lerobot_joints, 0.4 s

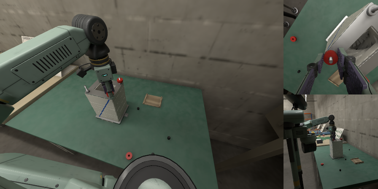R joints -106 112 65 115 59 101 -147, 510 254 249, 0 0 -100, 76 65 0, 31. Torso joints 600. Base. Camera 234 23 571, 67 20 -71, 28 -96 0
{"j1.pos": -106.0, "j2.pos": 111.7, "j3.pos": 65.2, "j4.pos": 114.8, "j5.pos": 59.5, "j6.pos": 101.3, "j7.pos": -147.2, "grip.pos": 26, "t1.pos": 600.0, "forward.pos": 0.0, "left.pos": 0.0, "turn_left.pos": 0.0}

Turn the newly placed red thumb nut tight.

{"j1.pos": -105.9, "j2.pos": 111.5, "j3.pos": 65.1, "j4.pos": 114.8, "j5.pos": 59.6, "j6.pos": 101.5, "j7.pos": -146.2, "grip.pos": 0, "t1.pos": 599.9, "forward.pos": -0.1, "left.pos": -0.2, "turn_left.pos": 0.0}
